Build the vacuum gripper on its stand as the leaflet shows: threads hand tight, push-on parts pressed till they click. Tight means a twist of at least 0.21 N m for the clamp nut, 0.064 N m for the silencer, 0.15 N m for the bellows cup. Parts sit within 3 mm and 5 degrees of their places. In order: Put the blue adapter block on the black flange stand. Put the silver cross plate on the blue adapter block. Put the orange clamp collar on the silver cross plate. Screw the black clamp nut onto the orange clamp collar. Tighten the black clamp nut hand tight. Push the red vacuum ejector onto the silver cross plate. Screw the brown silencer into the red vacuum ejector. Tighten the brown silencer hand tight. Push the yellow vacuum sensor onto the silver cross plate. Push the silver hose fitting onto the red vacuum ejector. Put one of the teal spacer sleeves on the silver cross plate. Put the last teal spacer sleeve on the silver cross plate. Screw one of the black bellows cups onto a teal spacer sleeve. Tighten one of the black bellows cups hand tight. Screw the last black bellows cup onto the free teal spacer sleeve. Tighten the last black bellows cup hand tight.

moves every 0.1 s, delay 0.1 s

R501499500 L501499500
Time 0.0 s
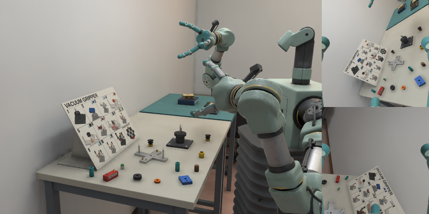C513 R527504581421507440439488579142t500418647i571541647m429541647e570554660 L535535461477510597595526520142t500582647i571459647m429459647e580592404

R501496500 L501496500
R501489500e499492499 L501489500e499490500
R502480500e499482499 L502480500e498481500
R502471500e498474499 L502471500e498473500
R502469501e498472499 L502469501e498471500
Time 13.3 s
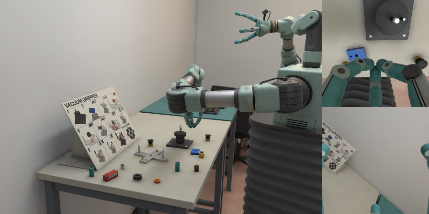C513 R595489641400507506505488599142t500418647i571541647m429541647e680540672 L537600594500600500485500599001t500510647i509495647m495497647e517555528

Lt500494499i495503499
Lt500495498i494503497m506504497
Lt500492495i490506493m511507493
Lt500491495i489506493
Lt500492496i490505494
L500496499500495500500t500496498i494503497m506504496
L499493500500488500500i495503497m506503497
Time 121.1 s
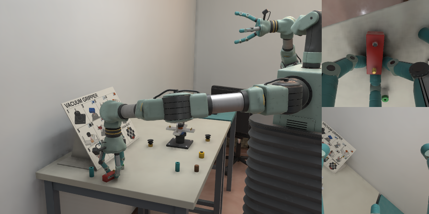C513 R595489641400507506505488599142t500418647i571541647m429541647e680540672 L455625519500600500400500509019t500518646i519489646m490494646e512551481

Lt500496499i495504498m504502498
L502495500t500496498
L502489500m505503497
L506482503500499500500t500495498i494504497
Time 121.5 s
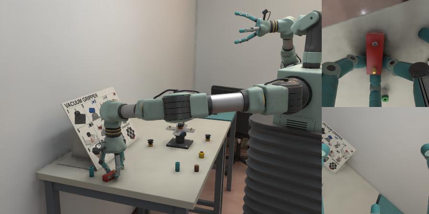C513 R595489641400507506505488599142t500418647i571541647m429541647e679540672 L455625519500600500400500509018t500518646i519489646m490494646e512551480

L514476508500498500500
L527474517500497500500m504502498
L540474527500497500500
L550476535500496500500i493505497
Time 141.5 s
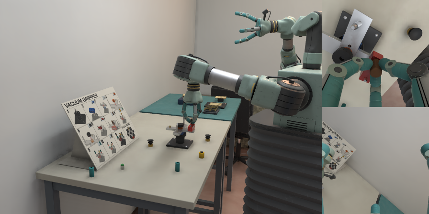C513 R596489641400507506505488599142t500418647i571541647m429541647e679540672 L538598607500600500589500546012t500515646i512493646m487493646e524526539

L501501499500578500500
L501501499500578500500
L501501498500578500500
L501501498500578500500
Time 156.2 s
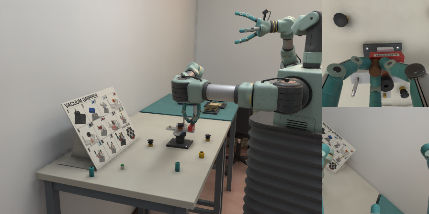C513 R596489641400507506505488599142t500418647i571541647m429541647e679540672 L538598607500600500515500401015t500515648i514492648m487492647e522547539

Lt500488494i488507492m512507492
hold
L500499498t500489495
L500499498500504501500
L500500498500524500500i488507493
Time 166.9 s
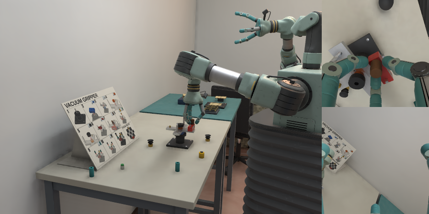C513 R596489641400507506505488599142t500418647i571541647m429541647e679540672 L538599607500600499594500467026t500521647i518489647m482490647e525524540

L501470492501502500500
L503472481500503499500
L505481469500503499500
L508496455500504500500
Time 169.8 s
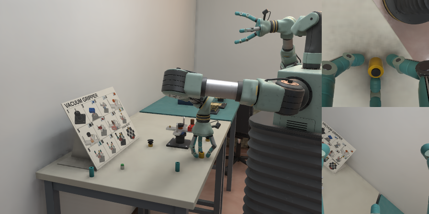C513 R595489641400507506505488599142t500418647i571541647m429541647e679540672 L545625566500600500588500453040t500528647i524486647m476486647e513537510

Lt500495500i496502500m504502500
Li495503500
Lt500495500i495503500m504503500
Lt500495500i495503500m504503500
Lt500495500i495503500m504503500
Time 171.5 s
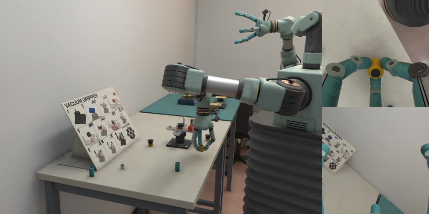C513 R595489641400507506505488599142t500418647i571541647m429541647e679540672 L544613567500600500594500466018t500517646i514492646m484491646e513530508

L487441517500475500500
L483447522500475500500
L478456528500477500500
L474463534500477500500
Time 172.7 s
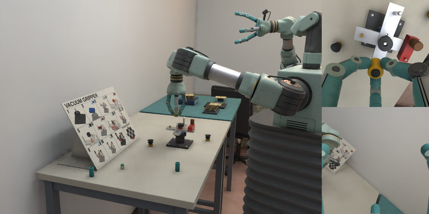C513 R596489641400507506505488599142t500418647i571541647m429541647e679540672 L516588605501600500587499549018t500517646i514492646m484491646e523521532

L485534517500483501500
L492531508501489501500
L497521502501494501500
hold
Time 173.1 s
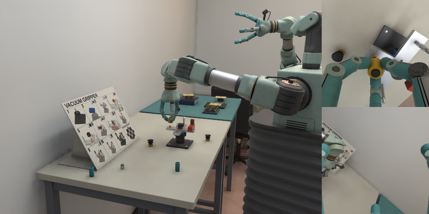C513 R595489641400507506505488599142t500418647i571541647m429541647e679540672 L511599611501600499577500564018t500517646i514492646m484491646e525529542

hold
hold
Li484508491m515510491
hold
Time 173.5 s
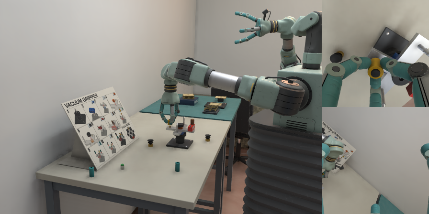C513 R596489641400507506505488599142t500418647i571541647m429541647e679540672 L511601611500600500576500565018t500517646i514492646m484491646e525531543

hold
L500500498
L500502498
L500503498
L501503498
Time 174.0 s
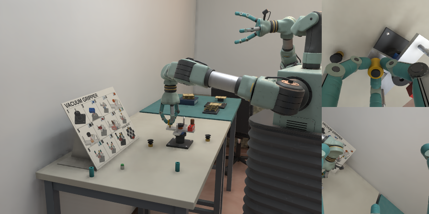C513 R596489641400507506505488599142t500418647i571541647m429541647e679540672 L511601611500600500576500565018t500517646i514492646m484492646e525532543

L501502498
L501502498
L500502498
hold
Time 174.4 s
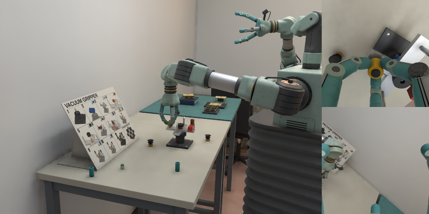C513 R596489641400507506505488599142t500418647i571541647m429541647e679540672 L511602611500600500576500565018t500517646i514492646m484492646e525532543

hold
L501500498
hold
L501499498
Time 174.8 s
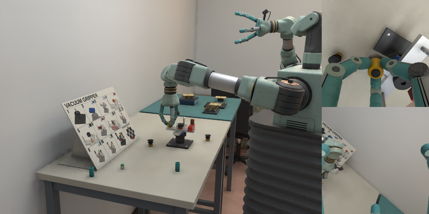C513 R596489641400507506505488599142t500418647i571541647m429541647e679540672 L511603611500600500576500565018t500517646i514492646m484492646e525533543

hold
Lt500485492i482510489m518511489
L501500498t500480489i476513484m524514484
L501502498i475514483m525515483
L501504498t500480489
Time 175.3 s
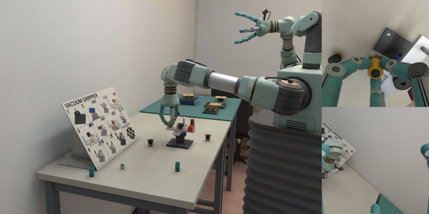C513 R596489641400507506505488599142t500418647i571541647m429541647e679540672 L511603611500600500576500565018t500516646i514492646m484491646e525533543

L500504498
L500505498
L501505498
hold
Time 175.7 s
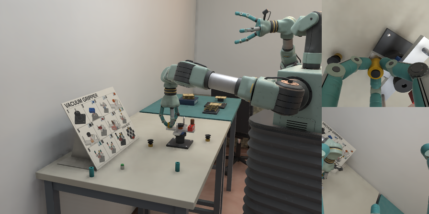C513 R596489641400507506505488599142t500418647i571541647m429541647e679540672 L511605611500600500576500565017t500516646i514492646m484492646e525534543

L501504498
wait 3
L501502498
L501500498
L501498498
L501497498
hold
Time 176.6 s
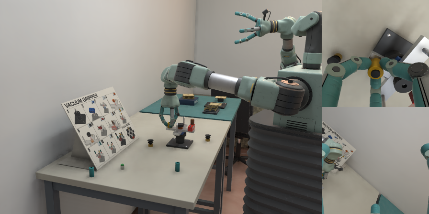C513 R595489641400507506505488599142t500418647i571541647m429541647e679540672 L511605611500600500576500565017t500516646i514492646m484492646e525534543

L501497498
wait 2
L501498498t500490495i487507493m514508493
L501499498t500500499i499500500m501500500
Lt500501500i501499500m499499500
L501498498t500502500i502499500m498499500
L501493499t500503500i502499499m497499499
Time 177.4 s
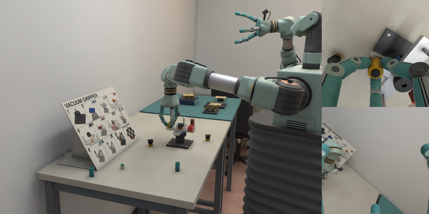C513 R596489641400507506505488599142t500418647i571541647m429541647e679540672 L511604611500600500576500565022t500518646i516491647m483490646e525533543

L500486498500499500500
L498475495500497500500m499500500
L495468490500496500500t500501500i502499500
L487471477500494500500i502498501m500499501
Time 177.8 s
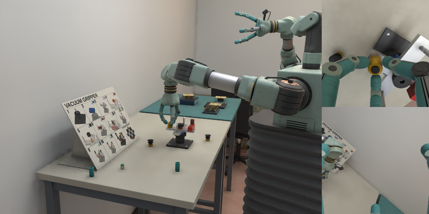C513 R596489641400507506505488599142t500418647i571541647m429541647e679540672 L510600611500600500575500566026t500521646i517490646m480490646e525530542

L479480464500492500500t500502501i502499501
L470494451500491500500
L465504444500490500500i501499500
L463511440500489500500
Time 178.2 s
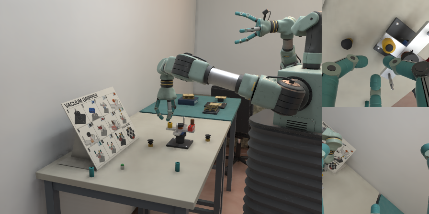C513 R596489641400507506505488599142t500418647i571541647m429541647e679540672 L503594600500600500569500573029t500523647i519489647m480489647e520526529

L463514439500488500500
L463515439500488500500
L462515439500489500500
L462515439500489500500
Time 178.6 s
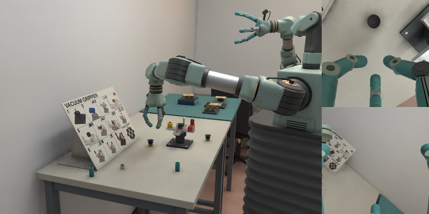C513 R595489641400507506505488599142t500418647i571541647m429541647e679540672 L492598583500600500560500580030t500523647i520488646m480489647e515528517

L462515439500489500500
L462516439500489500500
L462515439500489500500
L463515439500489500500
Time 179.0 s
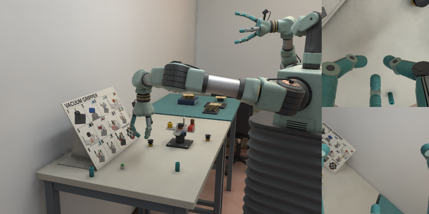C513 R595489641400507506505488599142t500418647i571541647m429541647e679540672 L479603563500600500549500587030t500523647i520488646m480489647e512532502

L464515440500489500500
L466518443500489500500
L469519450500490501500
L478522464499492501500
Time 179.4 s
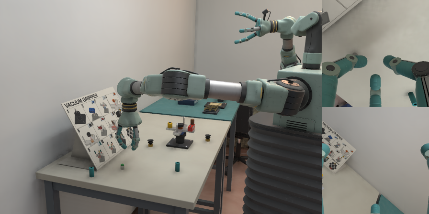C513 R595489641400507506505488599142t500418647i571541647m429541647e679540672 L465610542501600501536499593030t500523647i520488646m480489647e512537490

L488522479
L496516491
hold
hold
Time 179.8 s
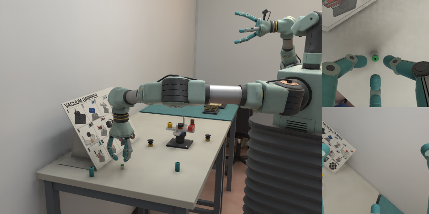C513 R595489640400507506505488599142t500418647i571541647m429541647e679540672 L460616535500600500531500595030t500523647i520488646m480489647e511541489

hold
hold
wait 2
L502498501
hold
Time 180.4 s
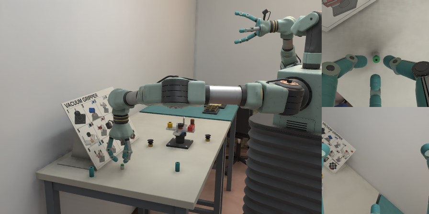C513 R595489641400507506505488599142t500418647i571541647m429541647e679540672 L460617535500600500531500595030t500523647i520488646m480489647e511541488

hold
hold
hold
L501506500t500501500i501500500m499499500
L501513500
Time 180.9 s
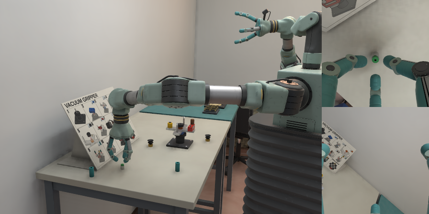C513 R595489641400507506505488599142t500418647i571541647m429541647e679540672 L460617535500600500531500595030t500523647i520488646m480489647e511541489

L501518500
L501518500501499500500
L502515499
L501511499
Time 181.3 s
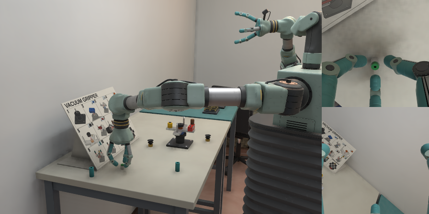C513 R595489641400507506505488599142t500418647i571541647m429541647e679540672 L460623535500600500531500595032t500524647i520488646m479488647e511545490

L501506499
hold
hold
hold
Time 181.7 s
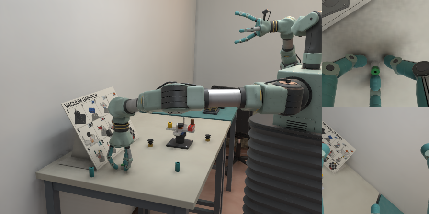C513 R595489641400507506505488599142t500418647i571541647m429541647e679540672 L460625535500600500530500595032t500524647i520488646m479488647e511546490

Lt500495500i497502500m504502500
Lt500494500i496502500m504503500
Lt500494500i496502500m504503500
Lt500494500i496502500m505503500
Lt500494500i496502500m505503500
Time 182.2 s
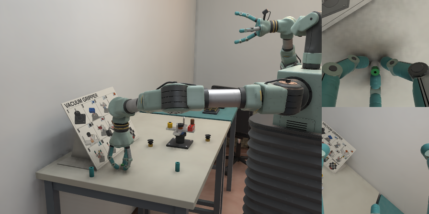C513 R595489641400507506505488599142t500418647i571541647m429541647e679540672 L460625535500600500530500595022t500517647i517490647m483491647e511546490

Lt500494500i496503500m505503500
Lt500494500i496503500m505503500
Lt500498500i496503500m501500500
Lt500498499i499500500m502501499
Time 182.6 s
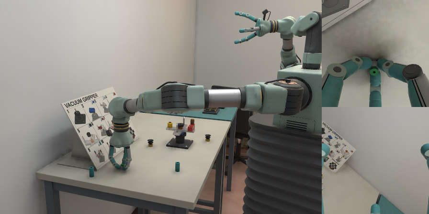C513 R595489641400507506505488599142t500418647i571541647m429541647e679540672 L460625535500600500530500595012t500512648i513493647m487493648e511546490

Lt500494497i494503497m508505496
Lt500490495i490505494m512507493
Li490506494m512507493
L502498499
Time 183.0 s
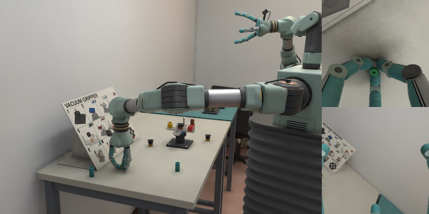C513 R595489641400507506505488599142t500418647i571541647m429541647e679540672 L460625535500600500530500595009t500510647i512493646m488493647e511546490

L502493499500501500500t500492496i491505495
L503486500500503500500
L507474505500506500500
L515466511500510500500
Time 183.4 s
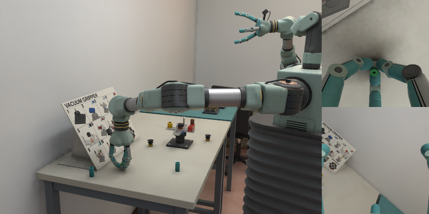C513 R595489641400507506505488599142t500418647i571541647m429541647e679540672 L461623535500600500532500595009t500510647i512494646m488493647e511545489

L527462521500514500500
L538464530500517500500
L545469537500518500500
L549473540500519500500
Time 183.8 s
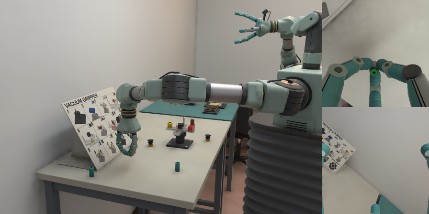C513 R595489640400507506505488599142t500418647i571541647m429541647e679540672 L469612543500600501546500589009t500510647i512494646m488493647e512538488

L551476542500519500500i490504495m510508494
L551477542500519500500
L551477542500519499500
L551477542500519499500
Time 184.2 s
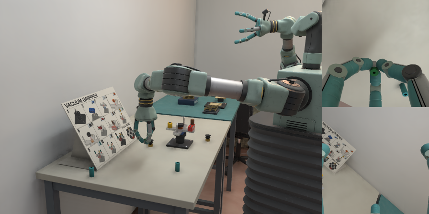C513 R595489641400507506505488599142t500418647i571541647m429541647e679540672 L485604556499600500564500576009t500510647i511493646m488493647e512532491

L551477542500519499500
L551478542500519500500
L551478542500519500500
L551478542500519500500
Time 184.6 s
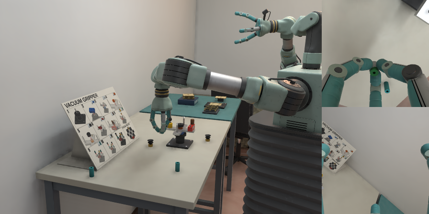C513 R595489641400507506505488599142t500418647i571541647m429541647e679540672 L502597570500600500579500561009t500510647i511493646m488493647e513527500

L551478542500519500500
L552479542500519500500
L551481542500519500500
L550487541500518499500
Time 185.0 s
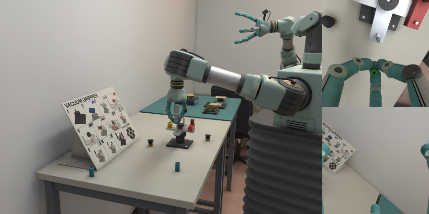C513 R595489641400507506505488599142t500418647i571541647m429541647e679540672 L519590585499600500591501542009t500510647i511493646m488493647e516521513

L544498536500517499500
L536510528500514499500
L523519517501511500500
L512522508501507500500
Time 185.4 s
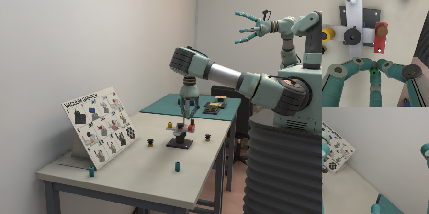C513 R596489641400507506505488599142t500418647i571541647m429541647e679540672 L533590596500600499597500524009t500510647i511493646m488493647e521520527

L504517502
Li491505495m512506494
hold
hold
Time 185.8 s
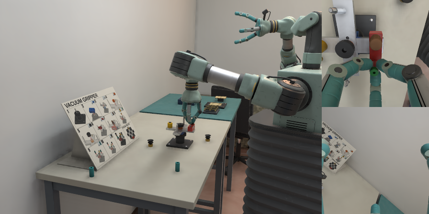C513 R595489641400507506505488599142t500418647i571541647m429541647e679540672 L535596598500600500598500520009t500510647i511493646m488493647e521523530

hold
hold
hold
L500499497
hold
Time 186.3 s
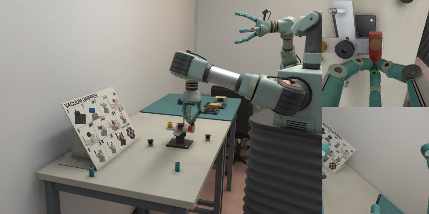C513 R596489641400507506505488599142t500418647i571541647m429541647e679540672 L535596598500600500598500520009t500510647i512493646m488493647e521524530

hold
L500499498
Lm511508493
hold
hold
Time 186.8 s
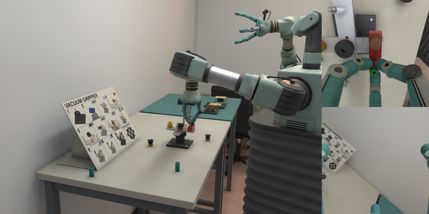C513 R596489641400507506505488599142t500418647i571541647m429541647e679540672 L535596598500600500598500520009t500510647i512493646m488493647e521524530

L501500499
L502501499
L502502499499500500500
L501503498
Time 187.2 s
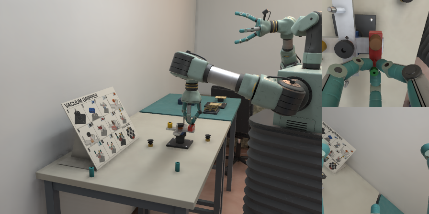C513 R596489641400507506505488599142t500418647i571541647m429541647e679540672 L535596598500600500598500520009t500510647i511493646m488493647e521524530

L501504498
L500504498
hold
hold
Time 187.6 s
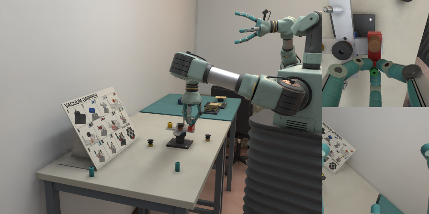C513 R596489641400507506505488599142t500418647i571541647m429541647e679540672 L535598598500600499598500520009t500510647i511493646m488493647e521525530

hold
L500501499t499491495i489506494m513508492
L500502499t499488494i486507492m516510490
L501504499t499488494i486508492m517510490
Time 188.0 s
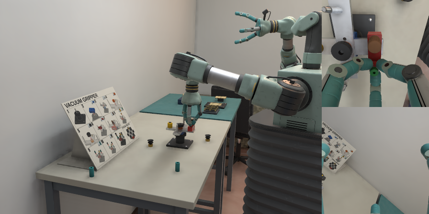C513 R596489641400507506505488599142t500418647i571541647m429541647e679540672 L535598598500600499598500520009t500510647i511493646m488493647e521525531

L501504499t499488494
L501504498t499488494
L500504498t499488494i486507492
L500504498t499487493i484508490m519512488
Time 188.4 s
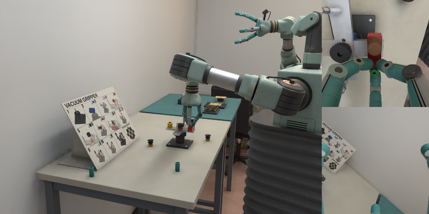C513 R596489641400507506505488599142t500418647i571541647m429541647e679540672 L535600598500600499598500520008t500510647i511494646m488493647e520526531

Lt499485491i482509488m521513486
Lt499483490i480510487m523514484
Lt499484491
Lt499484491i481510488m522514485
Lt499484491
L500502498
L500500498
L500499498
L500497498
hold
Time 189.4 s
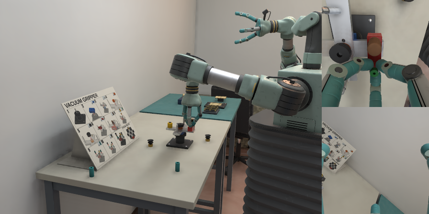C513 R596489641400507506505488599142t500418647i571541647m429541647e679540672 L535600598500600499598500520008t500510646i511494645m488493647e520526531

hold
Lt499489494i487506493m517510490
Lt499489494
Lt499487493i484507491m519512488
Lt499487493i485507491m518511488
Lt499490495i488505493m515509491
Lt500497498i496502498m505503497
Lt500501500i501500500m499500500
L500499499t500502500i502499500m498499500
L501498499t500503500i503498500m497498500
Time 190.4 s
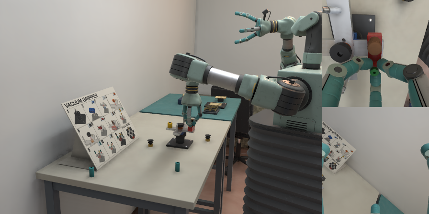C513 R596489641400507506505488599142t500418647i571541647m429541647e679540672 L535599598500600499598500520012t500512647i513493646m486493647e520526531

L501494499t500504500i503498500m497498500
L501488498t500507500i504497500m496497500
L500480495m498498500
L498476490500499500500
L494480478500498500500
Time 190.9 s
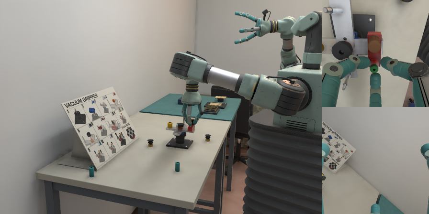C513 R595489641400507506505488599142t500418647i571541647m429541647e679540672 L535597598500600499598500520023t500519647i516491646m483490647e521524530

L491487464500497500500
L486496450500496500500
L484501440500496500500
L482503435500496500500
